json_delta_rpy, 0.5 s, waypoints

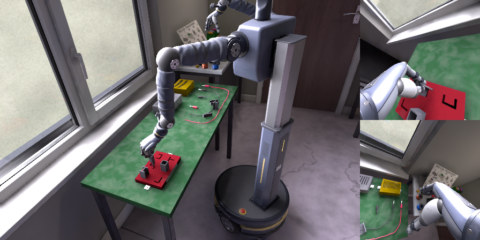R 555 -166 500, 0 0 -100, 100 0 0, 96, tips 15 -12 123, 21 106 124, 4 106 125, -13 107 122, -28 104 102. L 191 658 92, 9 -1 -100, -32 -95 -2, 0, tips 14 -40 124, 24 -51 126, 6 -54 125, -10 -43 56, -22 -42 51. Base. Camera -670 1060 892, 68 -49 -55, -62 -78 -8

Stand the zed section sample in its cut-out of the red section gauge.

{"right": {"position": {"x": 0.4, "y": -0.2, "z": -0.2}}, "left": {"position": {"x": -0.6, "y": 2.0, "z": -4.6}, "rotation": {"roll": 0.8, "pitch": 0.4, "yaw": 1.2}, "thumb": {"thumb_x": 2.1, "thumb_y": -12.2, "thumb_z": -4.4}, "index": {"index_x": -2.5, "index_y": 8.7, "index_z": -3.0}, "middle": {"middle_x": -0.2, "middle_y": 4.4, "middle_z": -2.2}, "ring": {"ring_x": -0.4, "ring_y": 0.5, "ring_z": -0.2}, "little": {"little_x": 0.7, "little_y": 0.8, "little_z": 0.7}}}
